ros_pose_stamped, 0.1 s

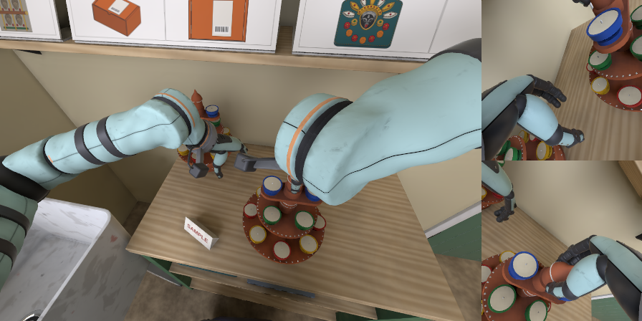R 403 -83 1006, 0 0 -100, 94 -35 0, 23, tips 11 21 105, 18 57 106, 3 56 105. L 480 49 943, 0 0 -100, -64 77 0, 49, tips 13 -8 104, 18 -70 105, 4 -70 105. Base. Camera 193 5 1289, 67 5 -74, 6 -100 -1
right_pose: {position: {x: 0.4031, y: -0.0834, z: 1.0062}, orientation: {x: 0.820, y: 0.572, z: 0.001, w: 0.001}}
right_gripper: {position: 0.0226}
right_thumb: {thumb_x: 0.0112, thumb_y: 0.0214, thumb_z: 0.1050}
right_index: {index_x: 0.0183, index_y: 0.0574, index_z: 0.1056}
right_middle: {middle_x: 0.0032, middle_y: 0.0558, middle_z: 0.1047}
left_pose: {position: {x: 0.4799, y: 0.0489, z: 0.9434}, orientation: {x: 0.342, y: -0.940, z: 0.000, w: 0.000}}
left_gripper: {position: 0.0489}
left_thumb: {thumb_x: 0.0130, thumb_y: -0.0084, thumb_z: 0.1045}
left_index: {index_x: 0.0183, index_y: -0.0700, index_z: 0.1053}
left_middle: {middle_x: 0.0037, middle_y: -0.0699, middle_z: 0.1054}
base: {forward: 0.0000, left: 0.0000, turn_left: 0.000}

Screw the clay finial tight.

right_pose: {position: {x: 0.4030, y: -0.0836, z: 1.0065}, orientation: {x: 0.821, y: 0.571, z: 0.001, w: 0.001}}
right_gripper: {position: 0.0278}
right_thumb: {thumb_x: 0.0112, thumb_y: 0.0182, thumb_z: 0.1050}
right_index: {index_x: 0.0183, index_y: 0.0590, index_z: 0.1057}
right_middle: {middle_x: 0.0032, middle_y: 0.0592, middle_z: 0.1049}
left_pose: {position: {x: 0.4798, y: 0.0487, z: 0.9434}, orientation: {x: 0.342, y: -0.940, z: 0.000, w: 0.000}}
left_gripper: {position: 0.0493}
left_thumb: {thumb_x: 0.0132, thumb_y: -0.0088, thumb_z: 0.1045}
left_index: {index_x: 0.0182, index_y: -0.0702, index_z: 0.1053}
left_middle: {middle_x: 0.0037, middle_y: -0.0701, middle_z: 0.1054}
base: {forward: 0.0001, left: 0.0001, turn_left: 0.000}
